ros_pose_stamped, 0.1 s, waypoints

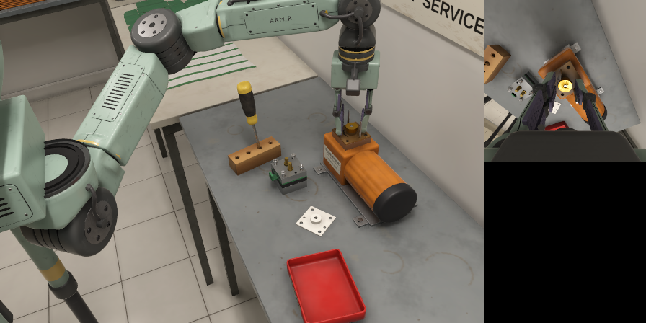R 778 70 134, 0 0 -100, 83 -56 0, 34. Base. Camera 375 -552 665, 19 74 -64, 93 -34 -11
pose: {position: {x: 0.7783, y: 0.0702, z: 0.1337}, orientation: {x: -0.884, y: -0.467, z: -0.003, w: 0.001}}
gripper: {position: 0.0337}
base: {forward: 0.0000, left: 0.0000, turn_left: 0.000}

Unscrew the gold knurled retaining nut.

pose: {position: {x: 0.7783, y: 0.0702, z: 0.1351}, orientation: {x: -0.886, y: -0.464, z: -0.003, w: 0.001}}
gripper: {position: 0.0000}
base: {forward: 0.0003, left: 0.0003, turn_left: 0.000}
